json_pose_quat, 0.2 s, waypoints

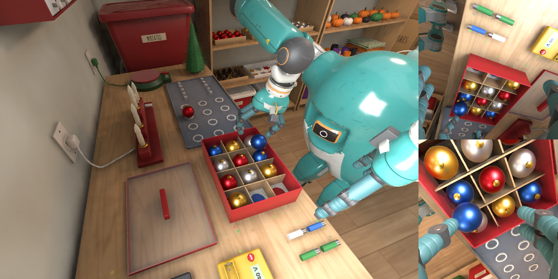R 402 -18 147, 17 -18 -97, 90 -38 22, 70, tips 0 -44 145, 12 42 147, -12 44 146. L 370 252 221, 9 -24 -97, 95 33 1, 126, tips 0 75 145, 12 -74 147, -12 -74 147. Base. Camera 655 364 534, -20 -70 -69, -95 30 -4
{"right": {"position": [0.402, -0.018, 0.147], "rotation": [0.120, 0.829, 0.546, 0.021], "gripper": 0.070, "thumb": [0.000, -0.044, 0.145], "index": [0.012, 0.042, 0.147], "middle": [-0.012, 0.044, 0.146]}, "left": {"position": [0.370, 0.252, 0.221], "rotation": [0.109, 0.576, 0.807, -0.074], "gripper": 0.126, "thumb": [0.000, 0.075, 0.145], "index": [0.012, -0.074, 0.147], "middle": [-0.012, -0.074, 0.147]}, "base": [0.000, 0.000, 0.000]}

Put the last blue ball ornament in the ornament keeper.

{"right": {"position": [0.389, -0.019, 0.147], "rotation": [0.136, 0.780, 0.610, 0.012], "gripper": 0.069, "thumb": [0.000, -0.044, 0.146], "index": [0.012, 0.043, 0.147], "middle": [-0.012, 0.043, 0.146]}, "left": {"position": [0.370, 0.251, 0.221]}}
